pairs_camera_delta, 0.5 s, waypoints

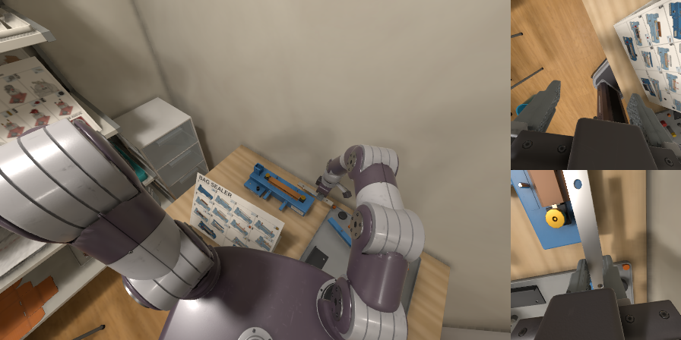R 316 125 891, 1 61 80, 64 -61 46, 21. L -349 119 558, -1 60 80, 96 -21 17, 94. Base. Camera 907, 0 -60 -80

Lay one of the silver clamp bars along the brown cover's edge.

R: position x=-73 y=-34 z=+29 rotation rx=+0.4 ry=-1.0 rz=-0.5 grip=-21 | L: position x=-1 y=+0 z=+0 rotation rx=+0.0 ry=+0.0 rz=+0.0 | base forward=+0 left=+0 turn_left=+0.0
